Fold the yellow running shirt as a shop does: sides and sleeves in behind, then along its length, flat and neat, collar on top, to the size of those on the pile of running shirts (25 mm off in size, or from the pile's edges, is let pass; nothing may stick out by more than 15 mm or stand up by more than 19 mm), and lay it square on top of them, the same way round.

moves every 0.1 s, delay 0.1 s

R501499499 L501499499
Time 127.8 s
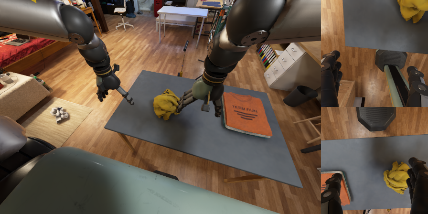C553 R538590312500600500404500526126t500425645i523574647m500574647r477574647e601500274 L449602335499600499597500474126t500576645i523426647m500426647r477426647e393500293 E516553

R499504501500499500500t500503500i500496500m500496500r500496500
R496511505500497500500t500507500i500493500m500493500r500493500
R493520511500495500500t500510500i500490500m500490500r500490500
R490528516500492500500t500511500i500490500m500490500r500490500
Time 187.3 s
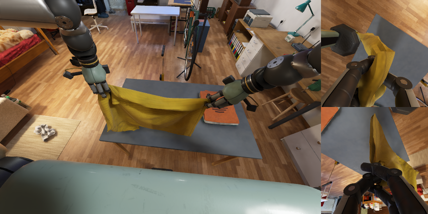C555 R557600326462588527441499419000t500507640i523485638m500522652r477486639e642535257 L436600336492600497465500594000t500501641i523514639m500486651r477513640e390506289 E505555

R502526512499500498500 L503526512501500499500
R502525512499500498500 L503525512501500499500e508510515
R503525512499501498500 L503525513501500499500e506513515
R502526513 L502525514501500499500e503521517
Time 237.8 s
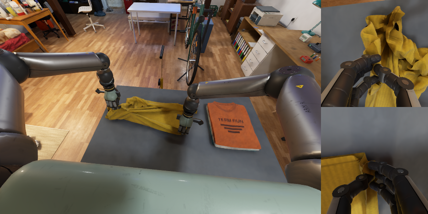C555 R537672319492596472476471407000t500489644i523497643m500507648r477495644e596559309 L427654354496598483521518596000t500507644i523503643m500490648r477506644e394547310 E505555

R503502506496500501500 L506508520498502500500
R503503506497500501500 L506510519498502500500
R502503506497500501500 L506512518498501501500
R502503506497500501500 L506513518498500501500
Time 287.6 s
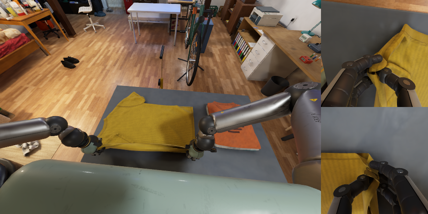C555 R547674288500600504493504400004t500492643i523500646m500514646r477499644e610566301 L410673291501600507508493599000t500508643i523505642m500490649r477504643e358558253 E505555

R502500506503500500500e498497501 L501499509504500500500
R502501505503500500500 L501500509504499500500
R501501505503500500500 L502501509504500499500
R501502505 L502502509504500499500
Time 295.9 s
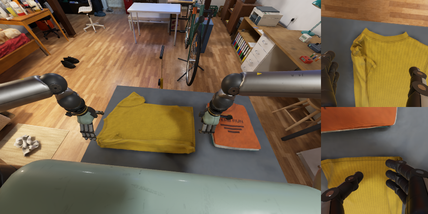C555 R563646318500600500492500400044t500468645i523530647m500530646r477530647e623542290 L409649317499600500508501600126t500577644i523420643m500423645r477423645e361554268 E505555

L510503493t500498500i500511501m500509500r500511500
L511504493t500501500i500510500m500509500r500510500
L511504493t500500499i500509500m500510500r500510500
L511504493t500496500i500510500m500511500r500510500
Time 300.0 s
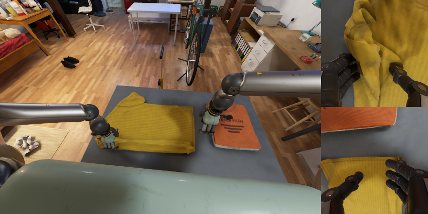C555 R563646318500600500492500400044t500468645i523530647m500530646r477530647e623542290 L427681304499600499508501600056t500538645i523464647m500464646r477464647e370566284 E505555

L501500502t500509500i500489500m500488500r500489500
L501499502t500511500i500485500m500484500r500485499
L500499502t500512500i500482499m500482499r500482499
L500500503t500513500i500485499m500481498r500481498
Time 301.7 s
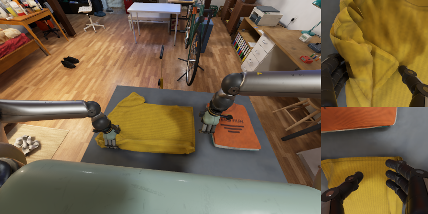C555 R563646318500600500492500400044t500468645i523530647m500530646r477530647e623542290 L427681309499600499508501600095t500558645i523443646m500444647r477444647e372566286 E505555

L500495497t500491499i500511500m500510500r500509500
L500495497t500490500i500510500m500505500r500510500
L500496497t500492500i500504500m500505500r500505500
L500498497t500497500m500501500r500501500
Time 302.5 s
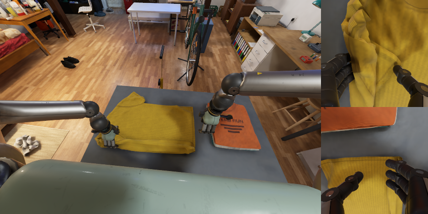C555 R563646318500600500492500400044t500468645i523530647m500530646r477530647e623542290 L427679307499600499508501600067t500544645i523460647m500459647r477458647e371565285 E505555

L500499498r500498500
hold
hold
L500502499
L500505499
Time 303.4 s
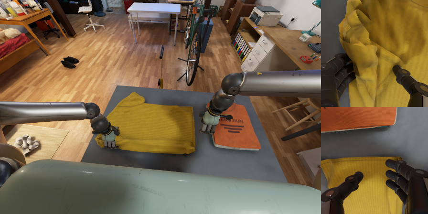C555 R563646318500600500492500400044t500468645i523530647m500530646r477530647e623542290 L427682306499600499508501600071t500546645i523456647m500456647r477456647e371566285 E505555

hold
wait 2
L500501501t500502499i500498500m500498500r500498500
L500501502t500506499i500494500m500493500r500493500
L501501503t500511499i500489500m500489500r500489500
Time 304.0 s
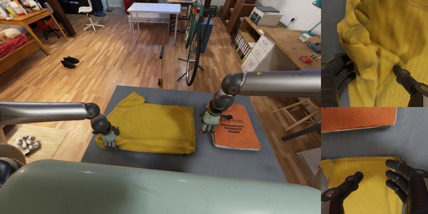C555 R563646318500600500492500400044t500468645i523530647m500530646r477530647e623542290 L427682307499600499508501600072t500546645i523456647m500456647r477456647e371566285 E505555

L501501503t500516499i500485499m500485499r500485499
L501501502t500520499i500483499m500482499r500483499
L500501502t500521498i500481498m500481498r500481498
L500500502t500520497i500488499m500487499r500483498
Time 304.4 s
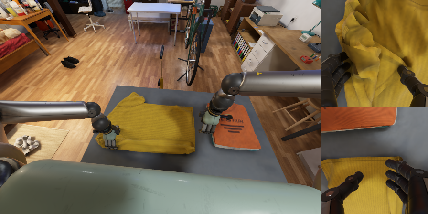C555 R563646318500600500492500400044t500468645i523530647m500530646r477530647e623542290 L427682308499600499508501600098t500558644i523441646m500441646r477441646e372566286 E505555

L501500502t500515497i500497500m500497500r500496500
L501500503t500508498i500503501m500503501r500503501
L501499503t500503499r500507502
L500499502t500499500m500503501
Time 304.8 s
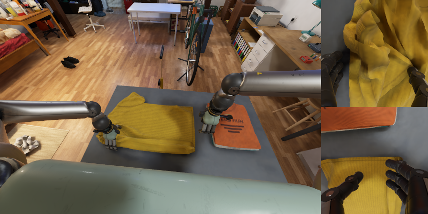C555 R563646318500600500492500400044t500468645i523530647m500530646r477530647e623542290 L427682309499600500508500600126t500576642i523431646m500431646r477430645e372567287 E505555

L500499502t500498501
L501499502t500494503
L501499502t500493503
L501500503t500494503i500501500m500501500
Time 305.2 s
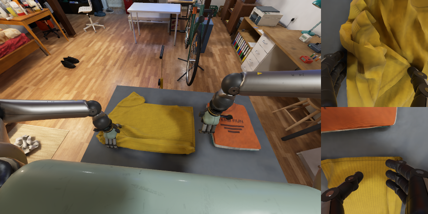C555 R563646318500600500492500400044t500468645i523530647m500530646r477530647e623542290 L428682311499600500508501600123t500574643i523433646m500434647r477434647e373567287 E505555

L500500502t500492503i500504501m500503501r500503501
Lt500489503i500506501m500505501r500505501
L500500499t500488502i500506501m500506501r500506501
L500500499t500491502m500504501
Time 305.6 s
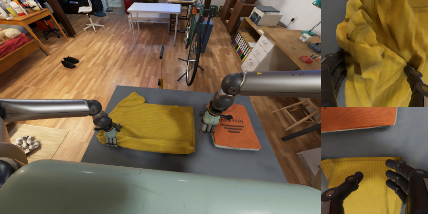C555 R563646318500600500492500400044t500468645i523530647m500530646r477530647e623542290 L428682312499600500508500600114t500568646i523436647m500436647r477436647e373567288 E505555

Lt500495501m500502500r500502500
Lt500498500
Lt500499500i500499500
Lt500500499i500500499
L500500498r500500499
L500497498m500500499
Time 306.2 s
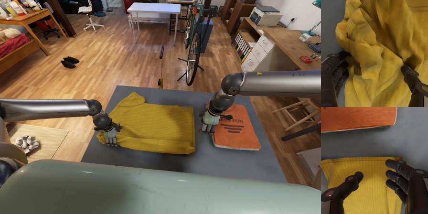C555 R563646318500600500492500400044t500468645i523530647m500530646r477530647e623542290 L428682312499600500508500600105t500563646i523440647m500440647r477440647e373567288 E505555

L500493499e500495502
L500489500i500501500e499493501
L500485500m500501500r500501500e497492499
L500484500t500501499i500498500m500498500r500498500
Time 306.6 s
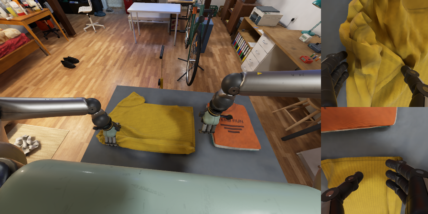C555 R563646318500600500492500400044t500468645i523530647m500530646r477530647e623542290 L428679312500600500508500600104t500563646i523440647m500440647r477440647e372565287 E505555

L500483500t500505499i500494500m500494500r500495500
L500483500r500494500
L500484501t500504500
L500485500i500498500
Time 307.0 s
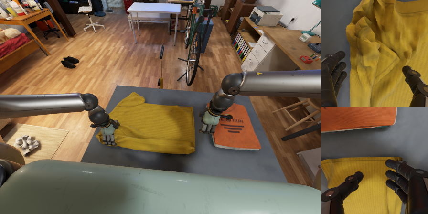C555 R563646318500600500492500400044t500468645i523530647m500530646r477530647e623541290 L428671313500600500508500600113t500566645i523435647m500435647r477435647e371562286 E505555

L499484501
L500487500
L500491500
L500495500
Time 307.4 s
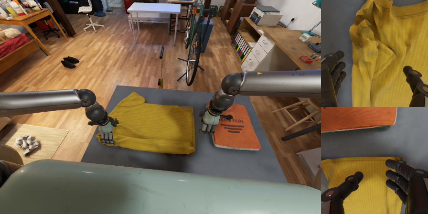C555 R563646318500600500492500400044t500468645i523530647m500530646r477530647e623541290 L427666313500600500508500600115t500568645i523434647m500435647r477434647e370559285 E505555

hold
hold
L501501499t500497500i500502500m500501500r500502500
L502502498t500494500i500505500m500505500r500505500
L502503498t500490500i500509500m500508500r500508500
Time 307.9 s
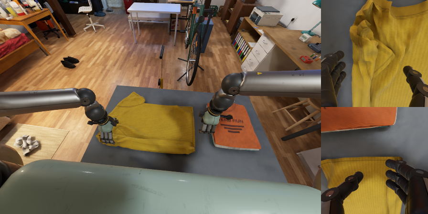C555 R563646318500600500492500400044t500468645i523530647m500530646r477530647e623541290 L427665313500600500508501600115t500567645i523434647m500435647r477434647e370559285 E505555

L501503499t500489500i500510500m500511500r500510500
L500503499i500511500m500511500r500511500
L500502499t500494500i500511500m500512500r500512500
L501502499t500495500i500512500m500512500r500512500
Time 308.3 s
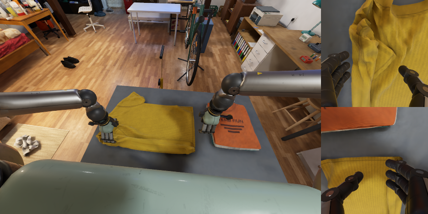C555 R563646318500600500492500400044t500468645i523530647m500530646r477530647e623541290 L428667313499600499508501600091t500556645i523446647m500447647r477446647e370560285 E505555

L501503499t500494500i500512500m500512500r500512500
L500503499t500493500i500511500m500510500r500510500
L500502499t500492500i500505500m500505500r500505500
L500502499t500491500i500504500m500503500r500504500
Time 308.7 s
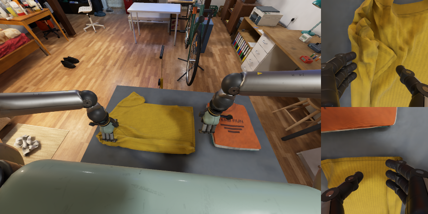C555 R563646318500600500492500400044t500468645i523530647m500530646r477530647e623541290 L428668313499600500508501600073t500551645i523460647m500460647r477459647e371560286 E505555

L500503499t500490500
L500503499t500498500i500503500m500504500r500503500
L501503499i500501500m500501500r500501500
L501502500t500499500
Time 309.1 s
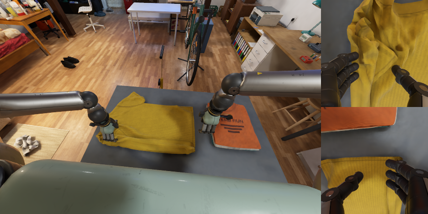C555 R563646318500600500492500400044t500468645i523530647m500530646r477530647e623541290 L428670313499600499508501600063t500543645i523462647m500462647r477462647e371561286 E505555

L500502500i500501500m500501500r500501500
L500503499t500490499i500505500m500504500r500505500
Lt500499500i500499500m500499500r500500499
L500501499t500499500i500499500m500499500r500499500
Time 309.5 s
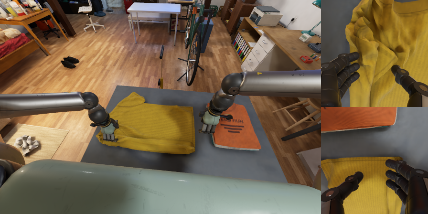C555 R563646318500600500492500400044t500468645i523530647m500530646r477530647e623541290 L428671313499600500508501600060t500542645i523463647m500463647r477463647e371562286 E505555

Lt500501500
hold
Lm500499500
hold
L501502498
L501506498
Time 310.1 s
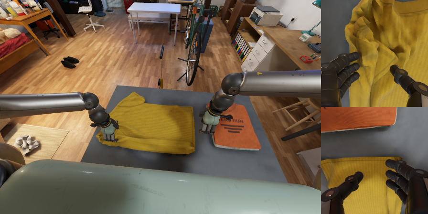C555 R563646318500600500492500400044t500468645i523530647m500530646r477530647e623541290 L428672313499600500508501600059t500540645i523463647m500462647r477462647e371562286 E505555

L501510499
L501513499
L501514498e505504506
L501514498
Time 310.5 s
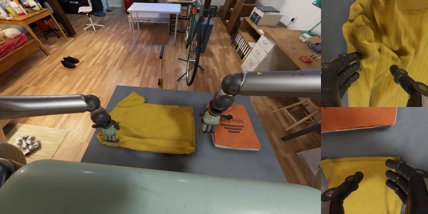C555 R563646318500600500492500400044t500468645i523530647m500530646r477530647e623541290 L428676313499600499508501600060t500540645i523463647m500462647r477462647e372564287 E505555

L501511499
L501508499
L500504499
hold
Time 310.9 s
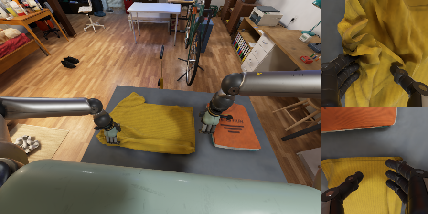C555 R563646318500600500492500400044t500468645i523530647m500530646r477530647e623542290 L428681313499600499508501600060t500540645i523462647m500462647r477462647e374566289 E505555

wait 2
Lm500499500
hold
L500501498t500503500i500496500m500496500r500497500
L500501497t500507500i500492500m500491500r500492500
L500501496t500512500i500487500m500487500r500487500
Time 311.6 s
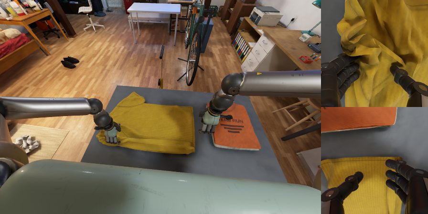C555 R563646318500600500492500400044t500468645i523530647m500530646r477530647e623542290 L428681313499600499508501600063t500542645i523460647m500460646r477461646e374566289 E505555

L499501495t500516499i500483499m500482499r500483499
L499501494t500519498i500481499m500480499r500480499
L499501494t500520497i500480498m500479498r500479498
L500500495t500519497i500482498m500482498r500481498
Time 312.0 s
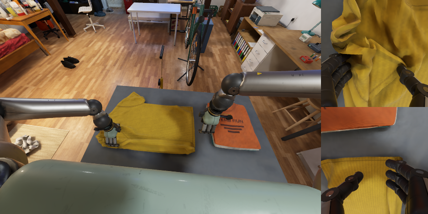C555 R563646318500600500492500400044t500468645i523530647m500530646r477530647e623542290 L428682311499600499508501600096t500556644i523443646m500442646r477444646e373566288 E505555

L500500496t500515497i500495500m500493499r500486498
L500500497i500504501m500504501r500501501
L500499496t500499501i500508502m500509502r500509502
L500499496t500492503i500503501m500504502r500505502
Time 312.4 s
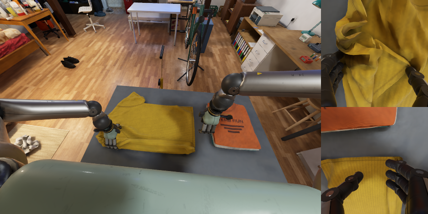C555 R563646318500600500492500400044t500468645i523530647m500530646r477530647e623542290 L428682310499600500508500600120t500571642i523435646m500434645r477431645e373566288 E505555

L500499496t500483504i500504501m500505502r500505502
L500499496t500477504i500506502m500507502r500506503
L499500496t500473502i500511502m500511502r500511503
L500500496r500509502
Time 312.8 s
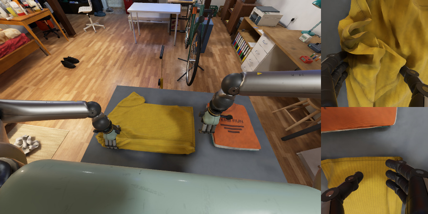C555 R563646318500600500492500400044t500468645i523530647m500530646r477530647e623542290 L428682308499600500508500600091t500552646i523442648m500443648r477440648e372566287 E505555

L500499495t500485500
L500500495t500493499i500502500
Lt500499499m500501499r500501499
Lt500504499i500499499m500499499r500499499
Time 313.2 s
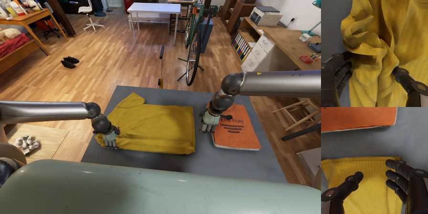C555 R563646318500600500492500400044t500468645i523530647m500530646r477530647e623542290 L428682307499600500508500600075t500540646i523448648m500448649r477446649e372566286 E505555

Lt500505499r500499498
Lt500505500m500499499
Lt500504500i500500499
Lt500504499
hold
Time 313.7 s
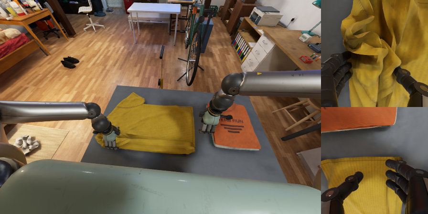C555 R563646318500600500492500400044t500468645i523530647m500530646r477530647e623542290 L428682307499600500508500600080t500545646i523447647m500447647r477445647e372566286 E505555

Lt500503500
Li500499500
L500499499t500502500
L500496500t500502500
L500493502
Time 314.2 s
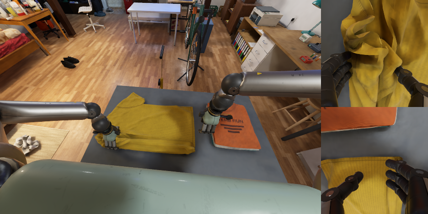C555 R563646318500600500492500400044t500468645i523530647m500530646r477530647e623542290 L428682307499600500508501600083t500548645i523447647m500447647r477445647e372566286 E505555

L500490503m500499500
L500487504r500499500
L500485505
L500485505t500508500i500497500m500497500
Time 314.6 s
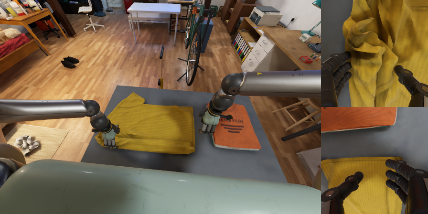C555 R563646318500600500492500400044t500468645i523530647m500530646r477530647e623542290 L428678309499600500508500600085t500549645i523447647m500447647r477445647e371565286 E505555

L499485504t500512500i500494500m500494500r500496500
L499486503i500493500
L499486504r500496499
L499485504m500498499
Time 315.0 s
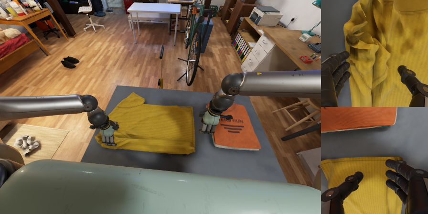C555 R563646318500600500492500400044t500468645i523530647m500530646r477530647e623542290 L427671311500600500508500600100t500559645i523441647m500442647r477442647e370561285 E505555

L499485503
L498485502
L499488502
L499491501
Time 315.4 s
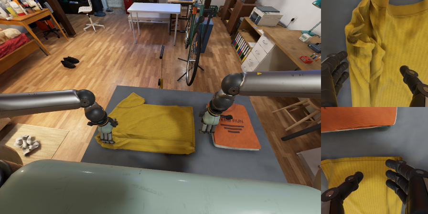C555 R563646318500600500492500400044t500468645i523530647m500530646r477530647e623542290 L427665313500600500508500600102t500561645i523440647m500440646r477440646e369559283 E505555

L500495500
hold
hold
L500499499
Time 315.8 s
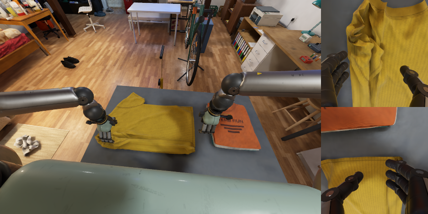C555 R563646318500600500492500400044t500468645i523530647m500530646r477530647e623542290 L426663313500600500508500600103t500561645i523440647m500440646r477440646e369559283 E505555

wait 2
R500501503t500503500i500497500m500497500r500497500 L500498504t500496499i500502499m500504500r500504500
R499503508i500499500m500499500r500499500 L499497510t500492499i500505499m500507500r500508500e503496506
R498506514t500509498i500495499m500496499r500496499 L498497517t500489500i500508500m500510501r500511501e505495509
R499507518t500502500i500498500m500498500r500498500 L496496522t500490500i500510500m500512500r500511500
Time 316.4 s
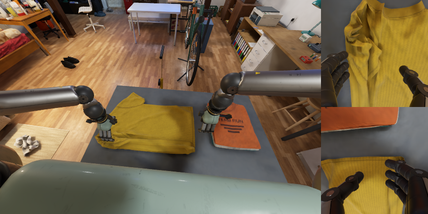C555 R563647320500600500492500400041t500470645i523529647m500529646r477529647e622542291 L426663316500600499508501600097t500558645i523442647m500443646r477443646e369558284 E505555

R499507519t500504499i500497500m500498500r500497500e490503510 L496495524i500511500m500512500r500512500
R498507519t500510497i500494499m500494499r500494499e488501511 L497494524t500495500i500512500m500512500r500512500
R498508519t500500501i500500501m500501500r500500501 L497495523t500495500i500512500m500511500r500512500
R498507519t500497501i500501500m500500501r500501500 L497496523t500494500i500512500m500511500r500512500
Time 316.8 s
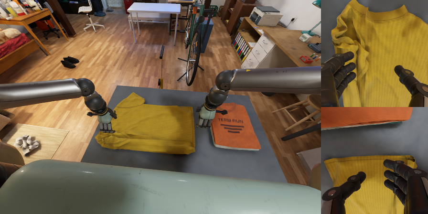C555 R562650328500600500492500400033t500475644i523525646m500526646r477526646e618543295 L424661326500600499508501600075t500549645i523454646m500456646r477457646e372556288 E505555

R498507520m500502501r500502501 L497496524t500492500i500512500m500512500r500512500
R498507520 L497497524t500491500i500512500m500510500r500506500
R498508520 L497498524t500491500i500505500m500505500r500505500
R499508520 L497499523t500489500i500505500m500504500r500504500
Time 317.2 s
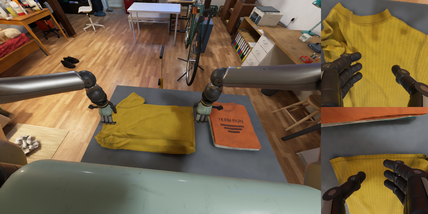C555 R561654338500600500492500400036t500473645i523526646m500526647r477526647e612546300 L422659338500600499508501600053t500541645i523469647m500470647r477469647e376556293 E505555

R498508521 L497500523t500489500i500503500
R498508521 L497502523t500496499i500504499m500504499
R499509521 L497503524t500499500i500501500m500501500
R499509522 L497504523t500498500i500501500e515500515
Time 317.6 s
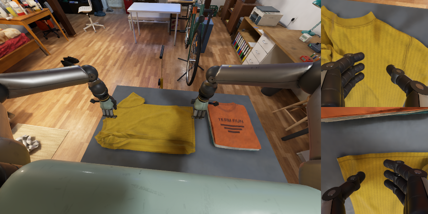C555 R560657347500600500492500400036t500473645i523526646m500526647r477526647e607548303 L421660347500600499508501600041t500532645i523472647m500473647r477473647e379556297 E505555

R499509522 L497504522t500496500i500501500m500501500r500502500
R499508521 L497505522t500489498i500505499m500505499r500505499
R499509520 L498506522t500498500i500500501m500499500r500499500
R499508521 L498506523i500499500m500499500r500498500
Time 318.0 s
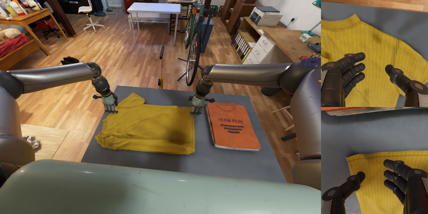C555 R559663358500600499492499400036t500473645i523526646m500526647r477526647e598553308 L419664359500600499508501600034t500527644i523475646m500476646r477476646e387558304 E505555

R499509522 L497506523t500502501
R499509521 L497506521i500499500r500499500
R499506516 L498505517
R500504511 L499503512
